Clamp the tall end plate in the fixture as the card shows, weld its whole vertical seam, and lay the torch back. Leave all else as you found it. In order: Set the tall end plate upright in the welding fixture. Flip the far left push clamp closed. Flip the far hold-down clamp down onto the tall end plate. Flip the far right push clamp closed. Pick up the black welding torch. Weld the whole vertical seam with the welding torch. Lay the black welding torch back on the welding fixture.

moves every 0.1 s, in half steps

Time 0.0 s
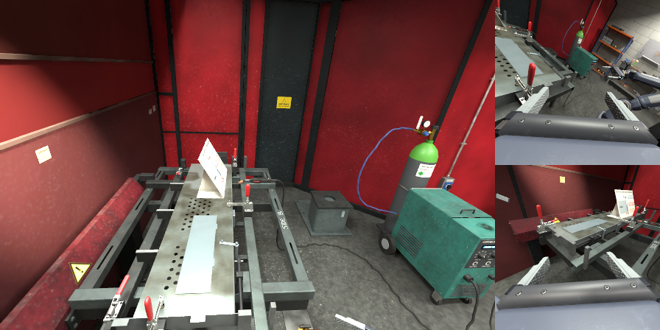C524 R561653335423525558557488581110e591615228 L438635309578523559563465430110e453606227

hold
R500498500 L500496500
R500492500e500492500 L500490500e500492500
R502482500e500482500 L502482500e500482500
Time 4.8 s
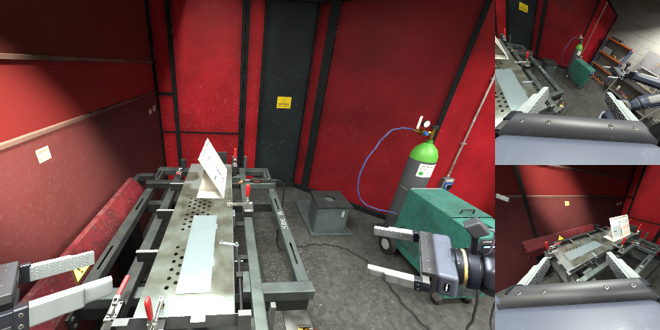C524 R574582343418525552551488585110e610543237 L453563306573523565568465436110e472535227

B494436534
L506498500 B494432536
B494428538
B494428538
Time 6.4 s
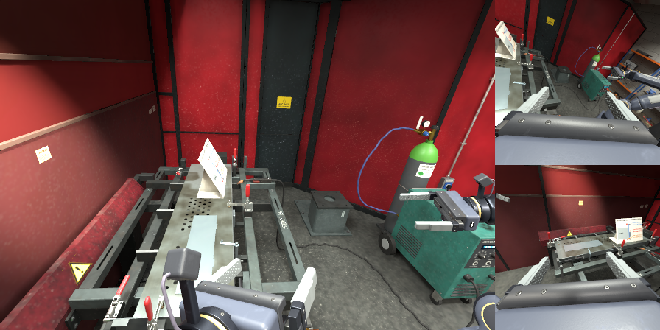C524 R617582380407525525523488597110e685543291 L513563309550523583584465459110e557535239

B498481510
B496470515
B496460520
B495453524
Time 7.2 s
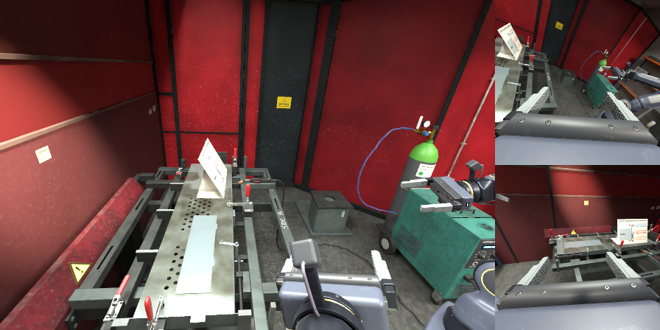C524 R635582402404525512509488599110e711543320 L541563317538523590589465471110e591535253

B494427537
B493428537
B493429536
B494430536
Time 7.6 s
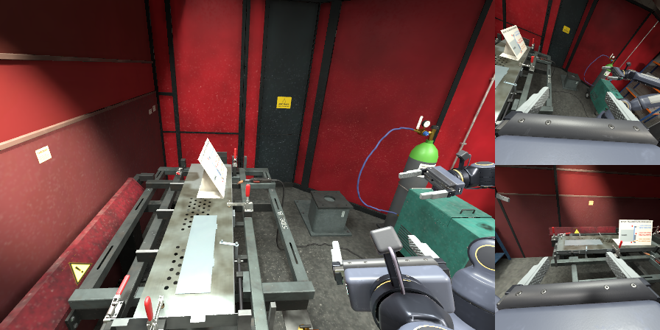C524 R646581420403525502499488599110e730543347 L561563326529522593592465480110e618535267

B494434534
B495442530
B495448527
B496455523
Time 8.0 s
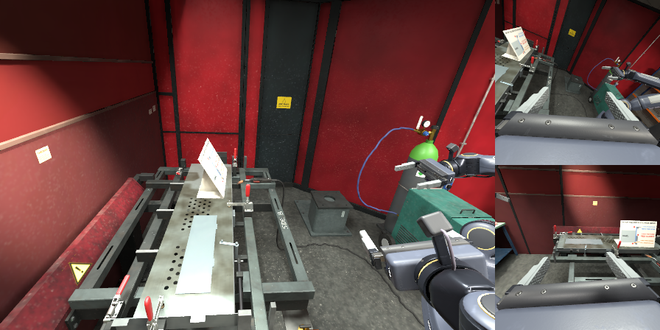C524 R653582436403525494490488599110e744543371 L577563335521523595593465488110e639535282

B496464518
B497474513
B498483509
B499492504
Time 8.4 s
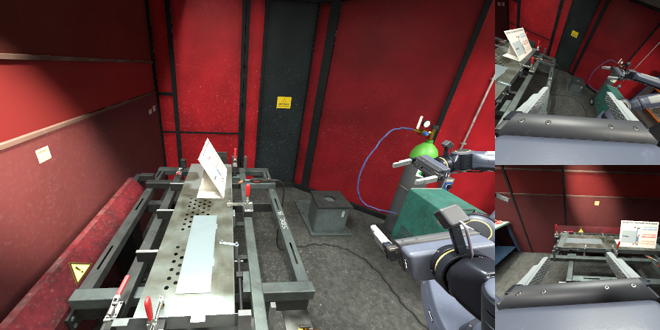C524 R656582442404525490487488598110e750543383 L583563340517523596593465491110e649535289

B502494503
B505488507
B509477512
B513468517
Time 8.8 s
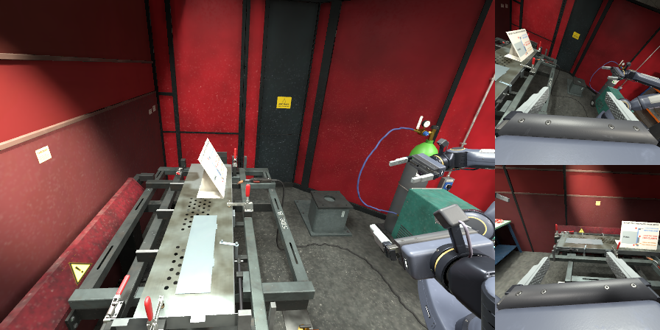C524 R654581447404525488485488598110e750543390 L584563342515522596594465494110e651535293

B516460521
B519453525
B522447528
B524442531
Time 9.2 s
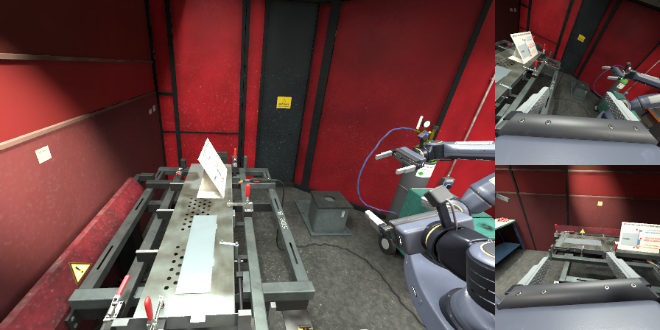C524 R649582466405525481478488597110e749543413 L587563356508523597594465501110e657535311

B526438533
B527433535
B527433535
B528433535
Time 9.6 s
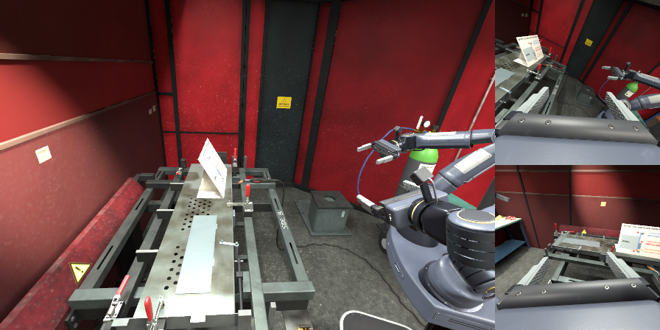C524 R641582490407525472468488594110e746543447 L590563375498523597593465510110e664535335

B528435535
B526438533
B525439532
B522445529
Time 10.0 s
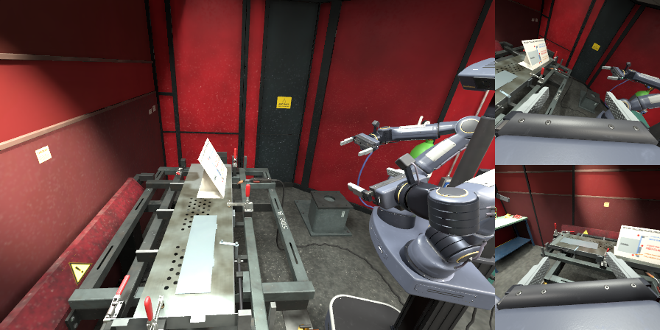C524 R630582512411525463459488591110e738543479 L590563392489523597592465519110e668535360

B520452526
B517458522
B514467517
B510475513
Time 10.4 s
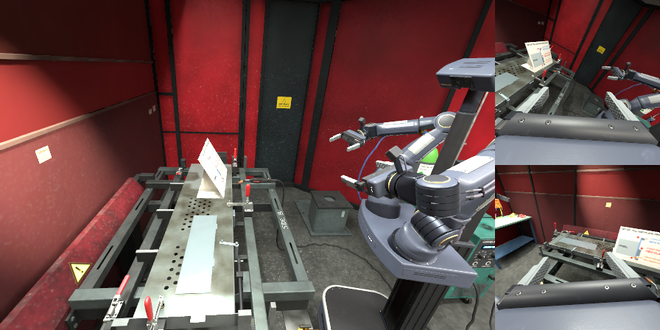C524 R622582525413525458454488588110e732543500 L589563403483523596591465524110e669535377

B506485508
B503493504
B505494504
B511487508
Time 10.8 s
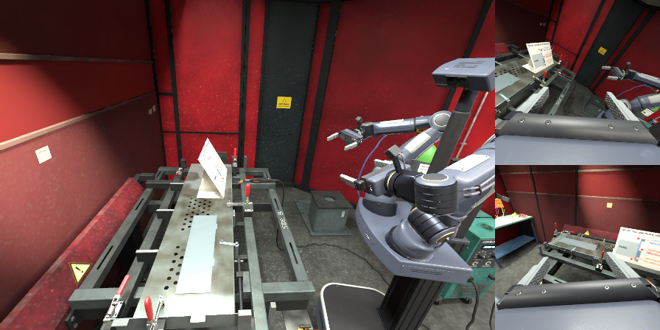C524 R620581526414525456453487587110e729543506 L589563404482522596590465525110e669535382

B520477513
B528468517
B535461521
B540456525
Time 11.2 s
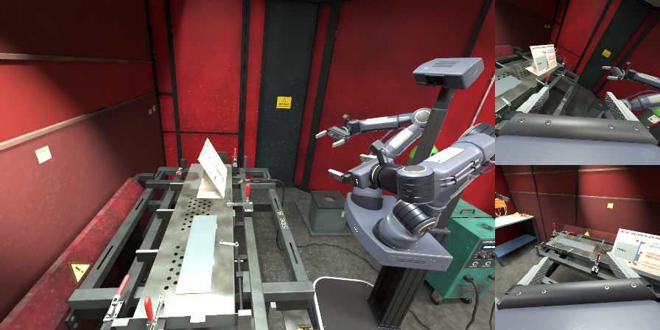C524 R606581538416525452448488585110e718543521 L582563415477523595589466530110e663535394

B545451528
B545451528
B545450528
B544452527
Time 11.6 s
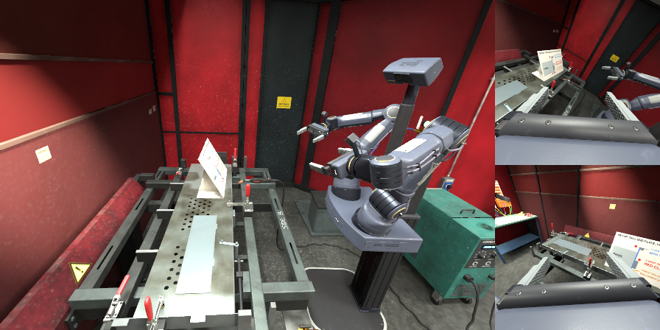C524 R583582554420525445441488580110e697543545 L569563428469523592586465537110e652535414

B540456525
B535461522
B528468518
B521476513
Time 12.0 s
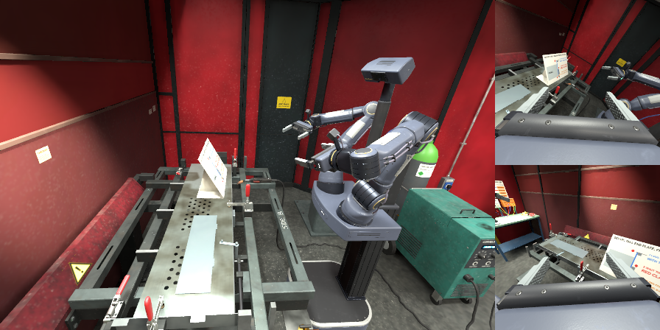C524 R566582564424525441437488576110e679543563 L559563438464523590584465542110e643535429

B512486508
B506494504
B511496505
B522492509
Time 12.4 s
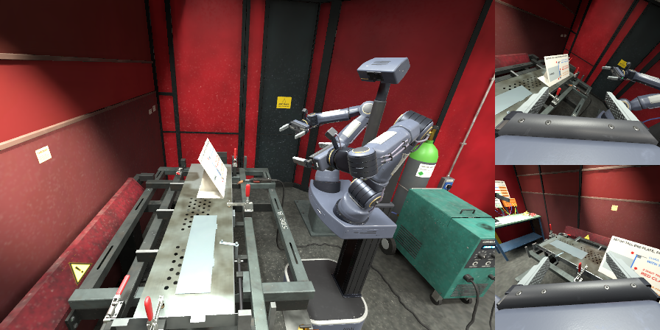C524 R563581565424525440436488576110e673543567 L558563439462523590583466544110e639535433

B536486515
B547481519
B556478523
B558478524
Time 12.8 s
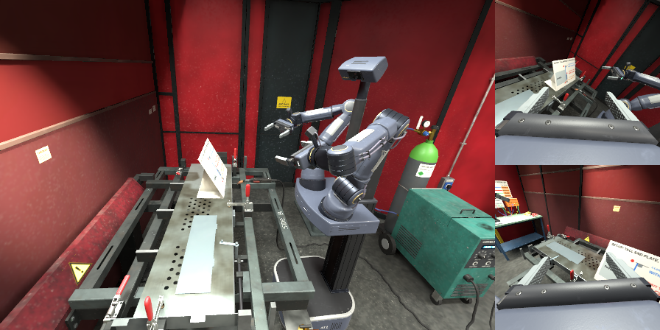C524 R537582566428525435431488572110e651543574 L539563440457523587580465548110e625535438

B559478525
B556479524
B547482520
B539484517
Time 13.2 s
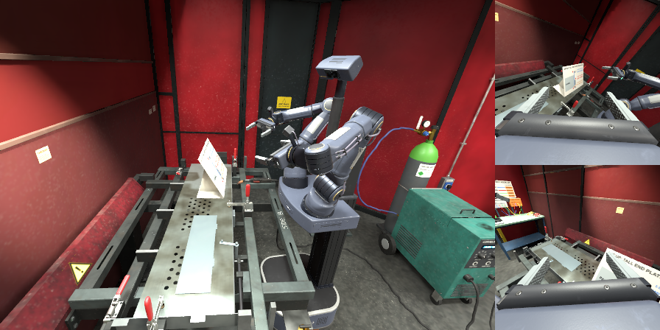C524 R511582565432525431427488567110e624543580 L522563439452523585577465553110e607535443

B526489511
B513495506
hold
hold
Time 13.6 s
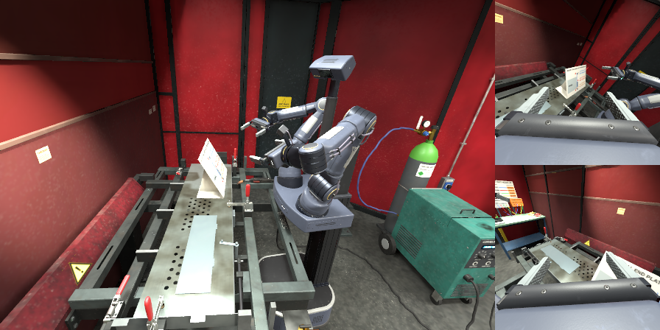C524 R506581564433525430426488566110e616544582 L519563439450523584576465555110e601535445

hold
hold
hold
hold
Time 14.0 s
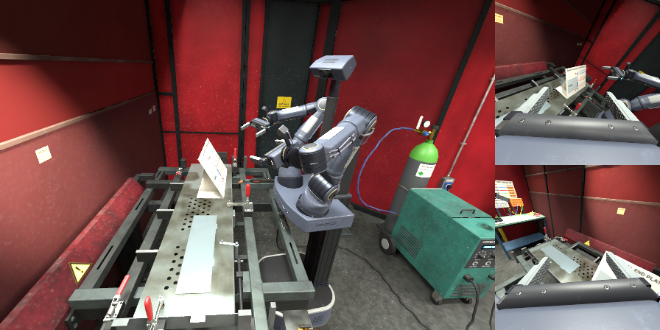C524 R506582564433525430426488566110e616543582 L518563439450523584576465555110e601535445

hold
B503498502
B514493506
B528487513
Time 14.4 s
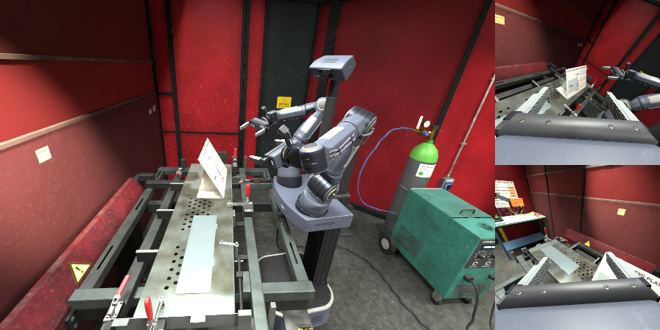C524 R503581564434525429425487565110e613543583 L517563439449522583576466555110e599535445

B540481519
B546479522
B545479521
B534484516
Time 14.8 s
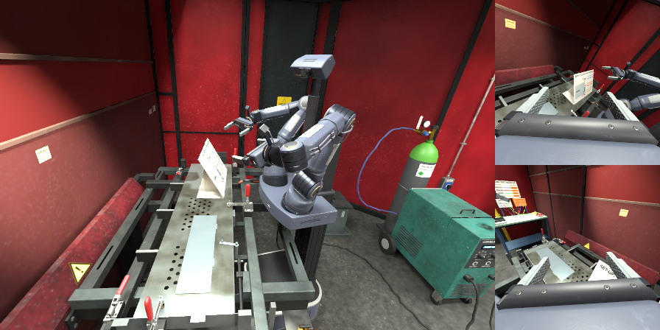C524 R480582563439525425421488561110e591543587 L501563438445523580572465560110e585535449

B519491509
hold
hold
hold
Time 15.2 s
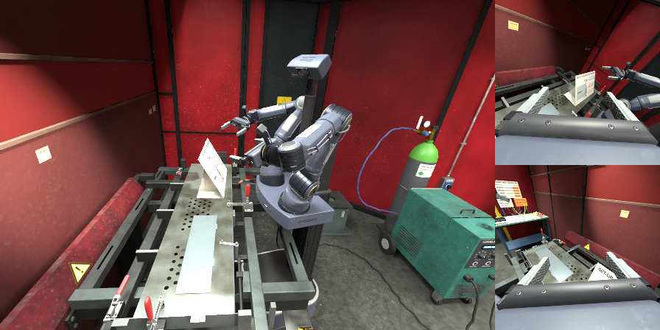C524 R478581562439525425421488560110e585544588 L500563438444523580572466561110e582535451

hold
hold
hold
hold
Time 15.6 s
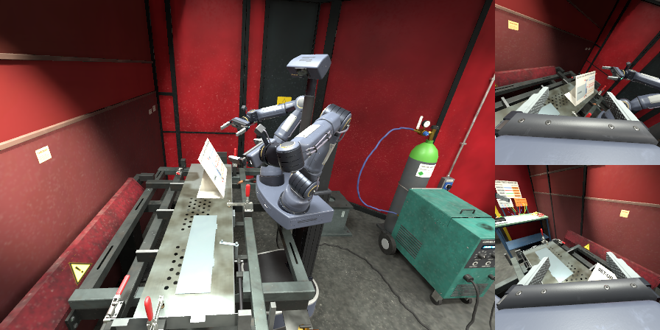C524 R477582562439525425421488560110e585543588 L499563438444523580572465560110e581535450

R498498490502492504460 L485510518506500508460
R493498476506482508460 L467522535511502516460
R487498464510472512460 L448538552519502525460
R486498455512468514500 L440546562521498529500
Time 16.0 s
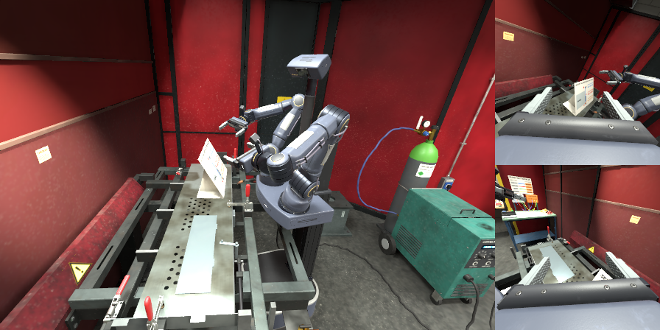C524 R476581558446525419416482550108e580542593 L494567444443511581576469557098e579535448

R488498450509464516460 L436558568523492529460
R490500450509464516463 L438564568521484525473
R492500452507466518500 L442574560516478515500
R496500450507466520500 L446582554510472508500
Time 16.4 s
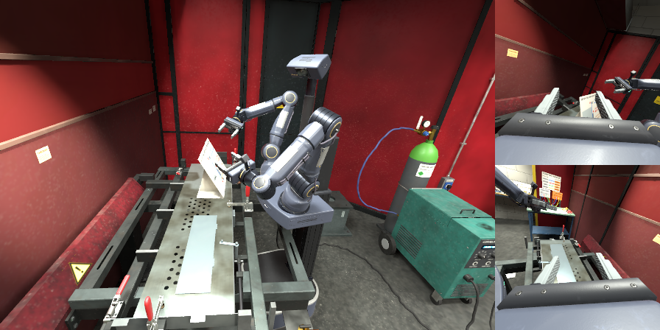C524 R473581546467526409409466523064e567538600 L479583459434488574574473562067e570537443

R496502448505466520500 L450592544502468500500
R498504448503466520500 L455602534494466492500
R500504448501466520500 L461606523489466484500
R500506448501466522500 L468606511483468479500
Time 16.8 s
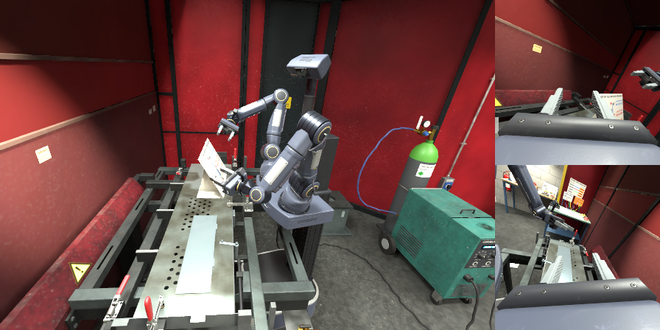C524 R472582535487525404412453500057e553536603 L470604465418496557555472578056e560540439

R502508448501466524500 L476602501479472477500
R504508450501466524500 L482600493477476475500
R506510450499468524500 L486598488477480471500
R506514450497468526500 L491596482477482471500
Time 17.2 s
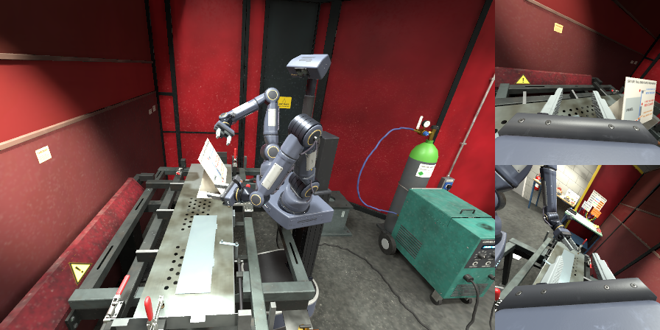C524 R473585524505525403424439480057e538535602 L465625463411519542537477590056e552542437

R508516450497470528500 L495590476477484469500
R510518452497470526500 L499586472475484469500
R512520452497470528500 L501584468475486469500
R510524454497472528500 L503582464477488467500
